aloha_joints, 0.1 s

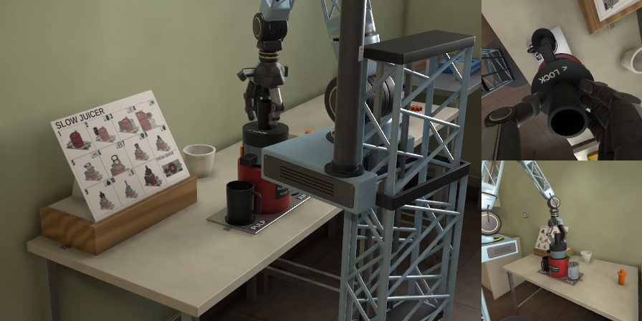R joints -2 13 -17 135 8 30 -5, 492 -110 304, 4 -1 -100, 95 -30 4, 62, tips 0 -40 175, 30 39 178, 0 45 178, -30 39 178. Torso joints 572. Base. Camera -1005 1423 957, 68 -65 -35, -69 -73 0
[-0.027, 0.234, -0.304, 2.358, 0.145, 0.525, -0.088, 0.41, 0.000, -0.040, 0.175, 0.030, 0.039, 0.178, 0.000, 0.045, 0.178, -0.030, 0.039, 0.178, 0.572, 0.000, 0.000, 0.000]

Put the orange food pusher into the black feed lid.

[-0.038, 0.197, -0.315, 2.347, 0.119, 0.571, -0.066, 0.39, 0.000, -0.041, 0.175, 0.030, 0.039, 0.177, 0.000, 0.042, 0.178, -0.030, 0.038, 0.178, 0.572, 0.000, 0.000, 0.000]
